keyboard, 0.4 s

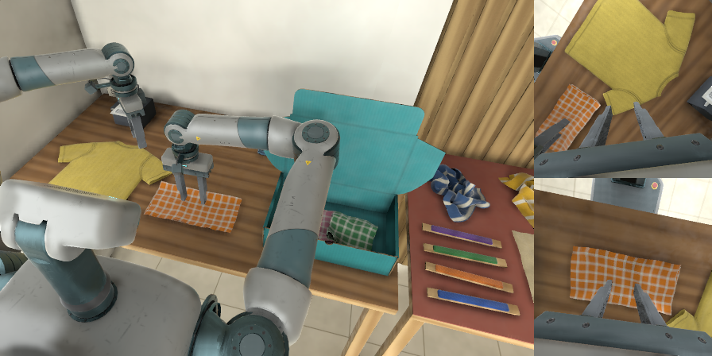R -192 796 714, 0 100 0, -98 0 21, 50. L -373 702 870, 0 100 0, -52 0 85, 50. Base. Camera 840, 2 70 71, 100 -3 0

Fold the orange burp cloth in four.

R> f13 s1
